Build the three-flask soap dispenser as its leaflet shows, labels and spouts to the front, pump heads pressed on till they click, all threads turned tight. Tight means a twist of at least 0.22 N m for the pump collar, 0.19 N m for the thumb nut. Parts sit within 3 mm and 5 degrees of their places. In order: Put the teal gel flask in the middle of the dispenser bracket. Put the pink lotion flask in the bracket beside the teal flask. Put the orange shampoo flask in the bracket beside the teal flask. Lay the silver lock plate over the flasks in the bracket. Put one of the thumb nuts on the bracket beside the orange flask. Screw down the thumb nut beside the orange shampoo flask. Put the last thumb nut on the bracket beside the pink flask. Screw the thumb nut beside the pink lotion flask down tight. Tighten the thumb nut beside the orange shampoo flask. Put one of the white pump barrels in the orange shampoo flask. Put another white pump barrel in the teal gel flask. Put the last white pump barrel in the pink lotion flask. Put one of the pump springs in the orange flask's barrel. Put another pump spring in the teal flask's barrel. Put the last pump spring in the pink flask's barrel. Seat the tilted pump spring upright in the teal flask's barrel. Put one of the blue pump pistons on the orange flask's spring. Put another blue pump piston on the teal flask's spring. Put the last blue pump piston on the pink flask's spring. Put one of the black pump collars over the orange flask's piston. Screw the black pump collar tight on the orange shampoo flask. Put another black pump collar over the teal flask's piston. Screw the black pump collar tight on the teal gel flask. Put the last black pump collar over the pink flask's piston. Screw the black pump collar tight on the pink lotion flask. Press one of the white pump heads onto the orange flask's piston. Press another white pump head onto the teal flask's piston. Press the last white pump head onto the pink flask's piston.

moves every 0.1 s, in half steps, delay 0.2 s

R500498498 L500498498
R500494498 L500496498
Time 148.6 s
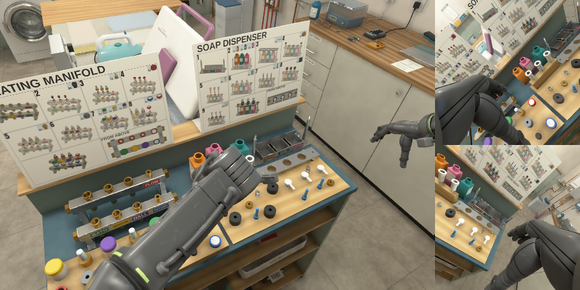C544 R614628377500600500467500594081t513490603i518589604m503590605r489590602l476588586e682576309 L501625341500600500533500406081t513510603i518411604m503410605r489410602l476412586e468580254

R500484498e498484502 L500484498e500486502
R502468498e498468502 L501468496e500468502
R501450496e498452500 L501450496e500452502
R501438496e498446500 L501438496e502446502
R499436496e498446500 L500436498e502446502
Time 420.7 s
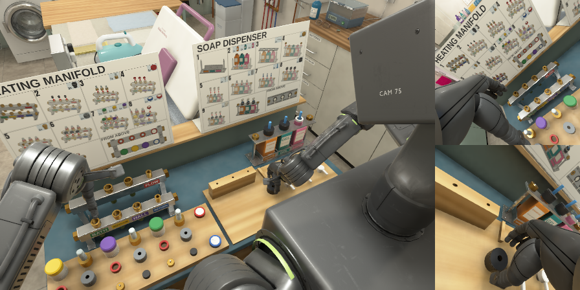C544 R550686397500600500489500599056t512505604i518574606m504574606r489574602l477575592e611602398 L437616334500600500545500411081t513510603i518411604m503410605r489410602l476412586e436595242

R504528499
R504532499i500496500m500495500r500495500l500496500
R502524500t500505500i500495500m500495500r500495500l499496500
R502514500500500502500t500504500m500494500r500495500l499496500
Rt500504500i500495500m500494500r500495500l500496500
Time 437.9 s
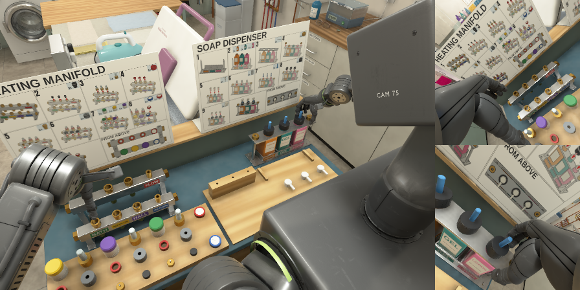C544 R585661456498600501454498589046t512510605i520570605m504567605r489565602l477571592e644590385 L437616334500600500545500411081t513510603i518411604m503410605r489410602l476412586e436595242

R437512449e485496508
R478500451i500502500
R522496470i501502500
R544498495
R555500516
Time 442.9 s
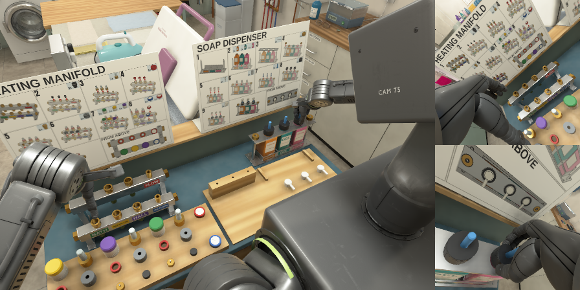C544 R580664457500600501497499600031t510519604i519561605m504563606r490555602l477557592e637591390 L437616334500600500545500411081t513510603i518411604m503410605r489410602l476412586e436595242

R506500497500512500500
R506500497500512498500
R506500497500512498500e489494508
R506500497498512500500t512527491r500496499
R508500497500512500500
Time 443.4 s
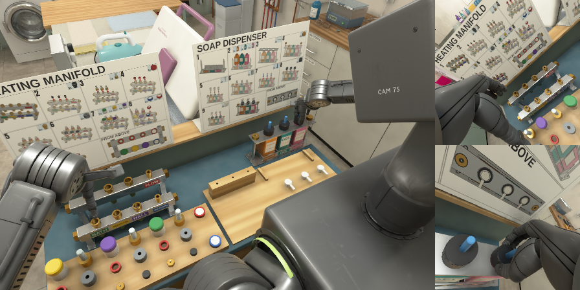C544 R580664457500600501503499600031t511519604i519561605m504563606r490555602l477557592e636592390 L437616334500600500545500411081t513510603i518411604m503410605r489410602l476412586e436595242

R504498497500498500500
hold
Rt511528490i498484495r500498499
hold
hold
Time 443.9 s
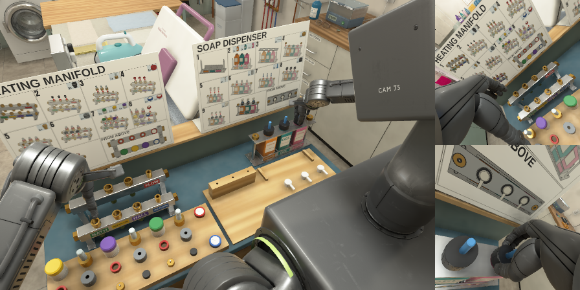C544 R580664457500600500505500600030t513518604i519560605m504563606r489554602l477557592e636591391 L437616334500600500545500411081t513510603i518411604m503410605r489410602l476412586e436595242

R502498498500500500500
hold
hold
hold
R502498498500500500500
hold
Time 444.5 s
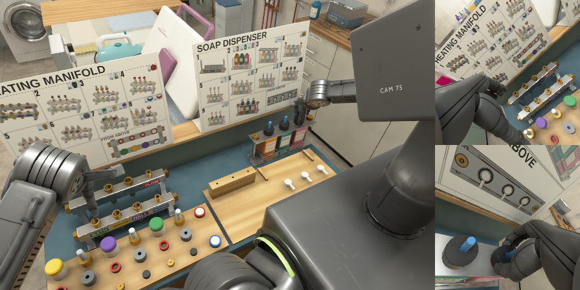C544 R580664457500600500503500600030t513518604i518560605m504563606r489554602l477557592e636591391 L437616334500600500545500411081t513510603i518411604m503410605r489410602l476412586e436595242

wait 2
Rt507520494i499489497m499491497
Rt502506499i500497499m500497499r500499500
Rt500499500i500501500m500501500r500501500l500501500
Rt501499500i500501500m500501500r500502500l500502500
Rt501499500i499502500m500502500r500503500l500503500
Rt501498500i500502500m500502500r500503500l500503500
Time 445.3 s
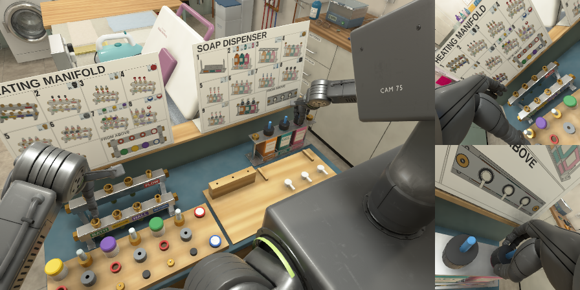C544 R580664457500600500502500600033t513517604i519561605m504564606r489554602l477557592e636591391 L437616334500600500545500411081t513510603i518411604m503410605r489410602l476412586e436595242

Rt500493500i500506500m500506500r500508500l500508500
Ri500506500r500511500l500511500
Rt499496500i499504500m500502500
Ri499500500m500498500
R502494498t500501500r501502500
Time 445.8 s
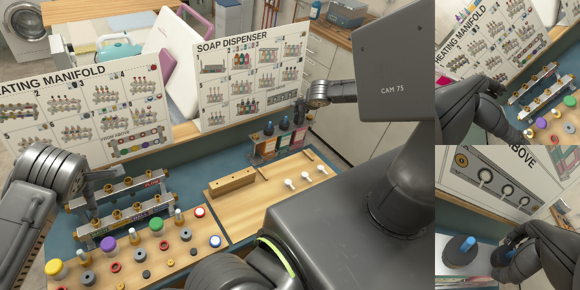C544 R580664457500600500503500600047t513510604i518569605m504570606r489566602l477569592e636591391 L437616334500600500545500411081t513510603i518411604m503410605r489410602l476412586e436595242

R502474498500496500500t500501500i500499500
R501452496500488500500m500500499
R500436488500474500500
R497436478500462500500
R493448469500454500500
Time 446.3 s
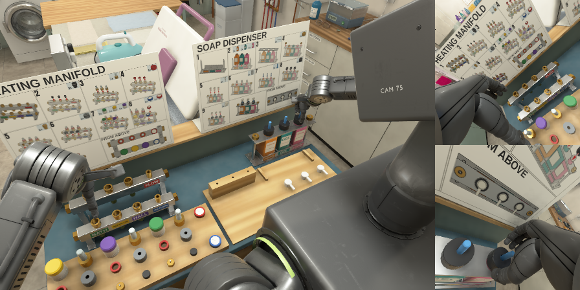C544 R580658457500600500499500600044t513511604i517568605m504568605r490568602l477570592e637590390 L437616334500600500545500411081t513510603i518411604m503410605r489410602l476412586e436595242

R489466457500452500500
R485490444500452500500
R483510432500452500500
R479532418498452500500
R478548410498452500500e521508480
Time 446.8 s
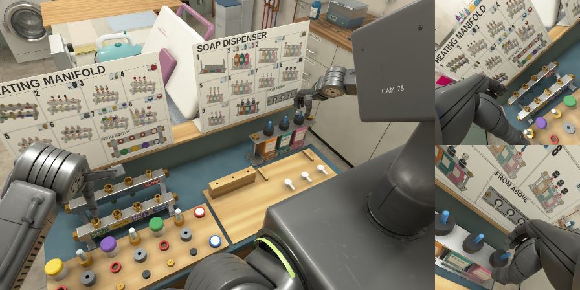C544 R577651449500600501465499594044t513511604i518568605m504568605r490568602l477570592e645588385 L437616334500600500545500411081t513510603i518411604m503410605r489410602l476412586e436595242

R475556407498452500500
R475558405498452500500
R475558407498452500500
R475560405498452500500
R475560407498452502500
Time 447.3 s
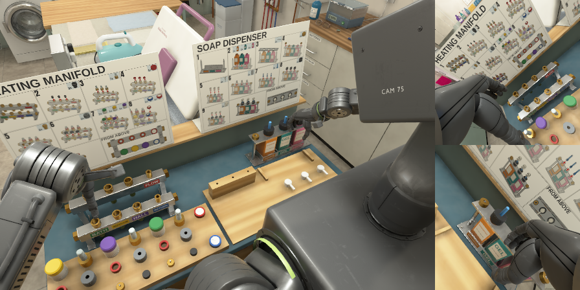C544 R572661430500600501434500575044t513511604i518568605m504568605r490568602l477570592e650590380 L437616334500600500545500411081t513510603i518411604m503410605r489410602l476412586e436595242

R475562407498452502500
R476562415498452500500
R480562422498456500500
R484556440498462500500
R489552455500466500500
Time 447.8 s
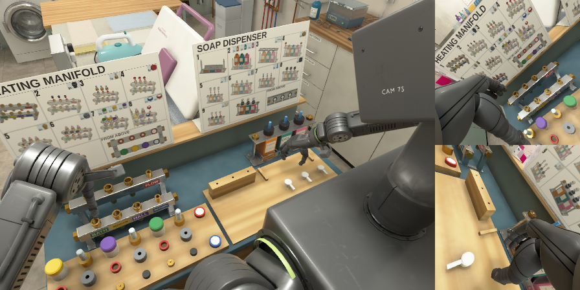C544 R566674410500600500411500546044t513511604i518568605m504568605r490568602l477570592e650594380 L437616334500600500545500411081t513510603i518411604m503410605r489410602l476412586e436595242

R493548471500472500500e482520513
R497540482500478500500e487522508
R500526490
hold
R500502498500498502500
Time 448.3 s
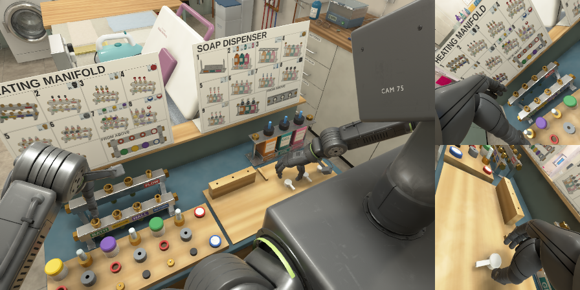C544 R564685402500600500403500525044t513511604i518568605m504568605r490568602l477570592e646598383 L437616334500600500545500411081t513510603i518411604m503410605r489410602l476412586e436595242

hold
hold
hold
R504512497500500498500t500503500i500497500m500497500r500497500l500498500
R508526497t500505500i500495500m500495500r500495500l500497500
R506530497t500505500i500495500l500497500
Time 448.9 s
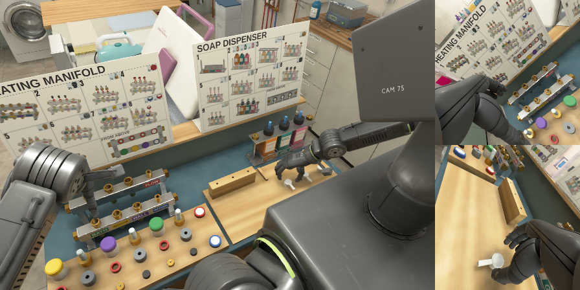C544 R564686402499600500403500523044t513511604i518568605m504568605r490568602l477570592e646599384 L437616334500600500545500411081t513510603i518411604m503410605r489410602l476412586e436595242

R504522499t500504500i500495500m500496500r500495500l500497500
R502512498t500504500i500495500m500496500r500495500l500497500
Rt500504500i500495500m500496500r500495500l500497500
Rt500504500i500495500m500496500r500495500l499497500
Rt500504500i500495500m500496500r500495500l499497500
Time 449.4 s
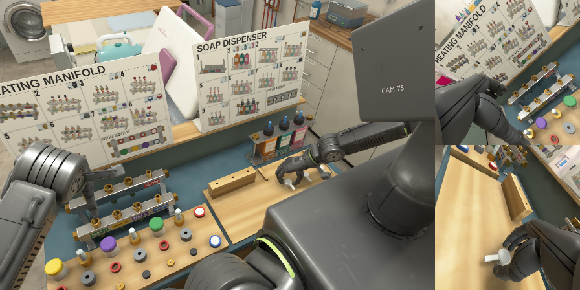C544 R565691402500600500403500523032t513517605i517560605m504562605r490561602l477566592e644601384 L437616334500600500545500411081t513510603i518411604m503410605r489410602l476412586e436595242

Rt500504500i500495500m500496500r500495500l500497500
Rt500505500i500495500m500496500r500495500l500496500
Rt500499500i500499500m500496501r500495500l500496500
R502494500t500501499i500498499m499500500r500495500l500495500
R500474502t501511497i500493498m500499499l500491500
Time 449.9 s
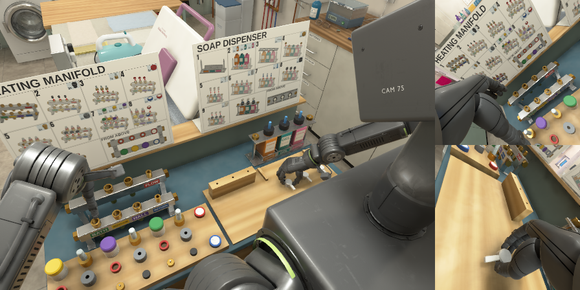C544 R565691402500600500403500523022t513521605i518555606m504556605r490554602l477561592e644601384 L437616334500600500545500411081t513510603i518411604m503410605r489410602l476412586e436595242

R499450508t502521494i500489497m500497498
R490422528t502523493i499487496m500495498e512466496
R480408552m500494497e499466504
R471400569t502522492i499484495m500492497
R468402580i499484494m501492497
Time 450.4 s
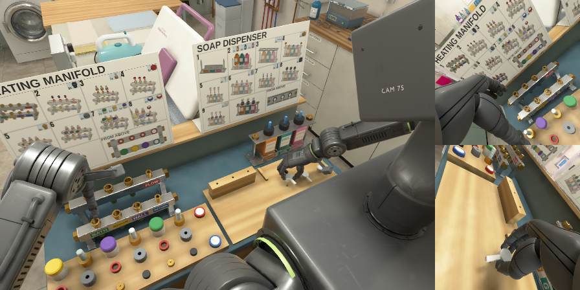C544 R564684404501600500403501524019t513524604i518554606m503556605r490549602l477551592e646598384 L437616334500600500545500411081t513510603i518411604m503410605r489410602l476412586e436595242

R467402584
R467402584
R467402584
R467404584
R466410582e448474529
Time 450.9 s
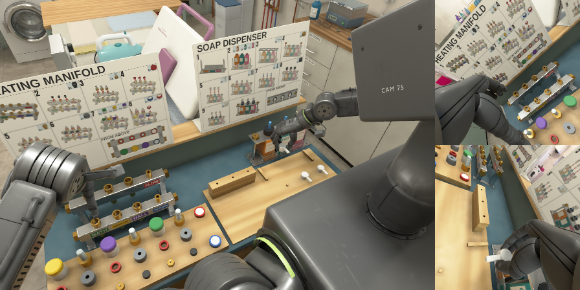C544 R557660423501600500403501523018t513524604i517554606m503556605r490549602l477550592e640590388 L437616334500600500545500411081t513510603i518411604m503410605r489410602l476412586e436595242

R470424578e448478527
R477464558e455488521
R488504536
R496520515
R501512504
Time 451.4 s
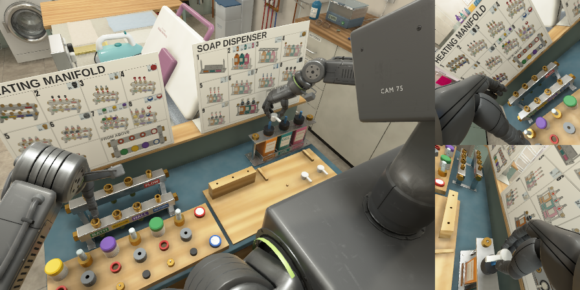C544 R550646440501600499403501523018t513524604i517554606m503556605r490549602l477550592e630587393 L437616334500600500545500411081t513510603i518411604m503410605r489410602l476412586e436595242

hold
R502500498
hold
hold
R499504496
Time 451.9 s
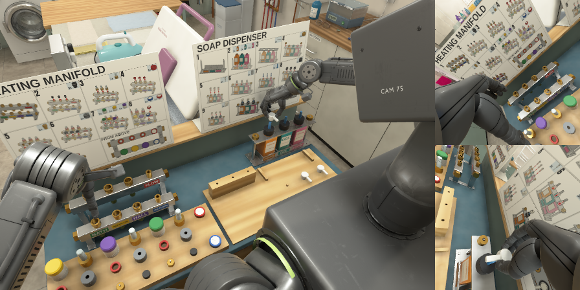C544 R550648441501600500403501523018t513524604i517554606m503556605r490549602l477550592e630587394 L437616334500600500545500411081t513510603i518411604m503410605r489410602l476412586e436595242

R499508494
R501512494
R501514496
R502514498
R502512500t501523491
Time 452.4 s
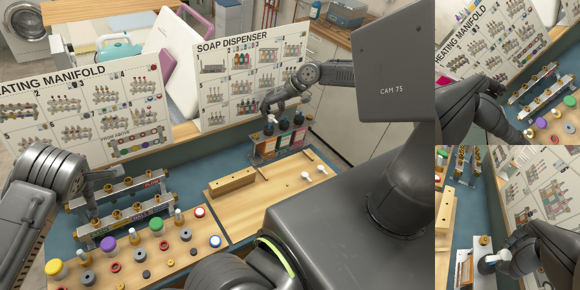C544 R549650441501600500403501523018t513524604i517554606m503556605r490549602l477550592e629588394 L437616334500600500545500411081t513510603i518411604m503410605r489410602l476412586e436595242

R502508500
R502506498
hold
hold
hold
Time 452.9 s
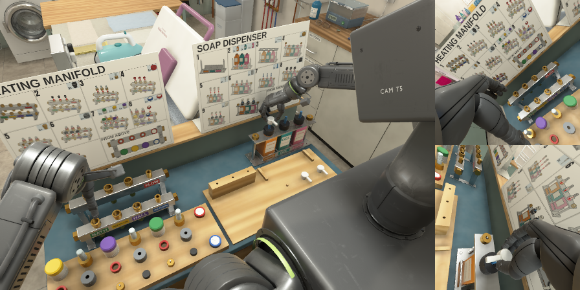C544 R549652441501600500403501523018t512524604i517554606m503556605r490549602l477550592e629589394 L437616334500600500545500411081t513510603i518411604m503410605r489410602l476412586e436595242

hold
R502500500502504498500
R502500498502506500500
R502504498500506500500
R502508498
R502512500
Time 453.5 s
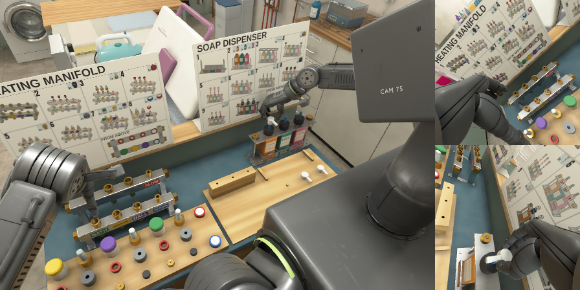C544 R549652441501600501403501526018t512524604i517554605m503556605r490549602l477550592e629589394 L437616334500600500545500411081t513510603i518411604m503410605r489410602l476412586e436595242

R502516500
R502518500
R502522500
hold
Rt504524491i500486495m500494498
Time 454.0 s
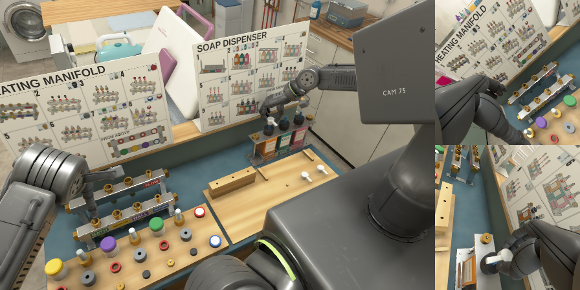C544 R549653441500600501404500527018t511524604i517553605m503555604r490549602l477550592e629589394 L437616334500600500545500411081t513510603i518411604m503410605r489410602l476412586e436595242

R504512499
R504506499
R504500499
R502496500
R502496500
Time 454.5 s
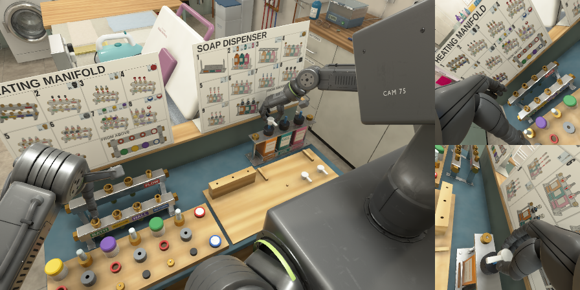C544 R549653441501600500404501527018t512524604i518553605m503555604r490549602l477550592e629589394 L437616334500600500545500411081t513510603i518411604m503410605r489410602l476412586e436595242

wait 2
Rt502518495i500489497m501495499
Rt501506499i500496499m500498500
Rt500499500i500501500m500501500r500501500l500501500
Rt500499500r500502500l500502500
Rt500499500i499502500m500502500r500503500l500503500
Rt500498500i500502500m500502500r500503500l500503500
Rt500494500i500507500m500506500r500507500l500507500
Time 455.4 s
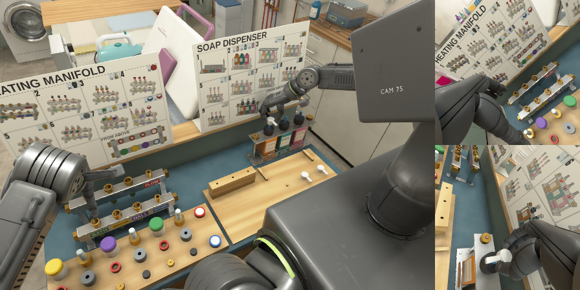C544 R549652441501600500404501527022t512521604i518555606m503557605r490550602l477552592e629589394 L437616334500600500545500411081t513510603i518411604m503410605r489410602l476412586e436595242

Rt500489500i500512500m500511500r500517500l501513500
Rt500491500i500510500m500509500r500515500l501513500
Rm500504500l500511499
hold
hold
